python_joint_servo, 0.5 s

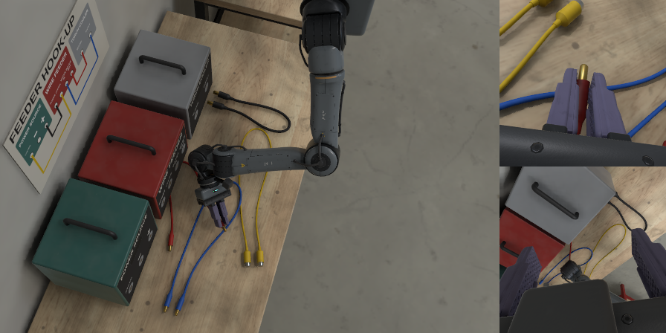R joints 149 -1 -122 85 -50 61 -120, 454 59 552, 2 13 -99, -81 -57 -9, 94. L joints -14 43 0 95 -17 -105 -29, 290 613 62, -32 72 -61, 79 56 25, 14. Torso joints 558. Base. Camera 203 1256 1913, 1 -41 -91, -100 -6 2
right.servo_j([2.604, -0.012, -2.124, 1.476, -0.878, 1.062, -2.100])
right.gripper.move(0.094)
left.servo_j([-0.242, 0.750, 0.002, 1.654, -0.297, -1.826, -0.501])
left.gripper.move(0.014)
torso.move(0.558)
base.move(0.000, 0.000, 0.000)

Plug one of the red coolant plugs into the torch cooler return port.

left.servo_j([-0.265, 0.759, 0.029, 1.648, -0.299, -1.801, -0.511])
left.gripper.move(0.000)
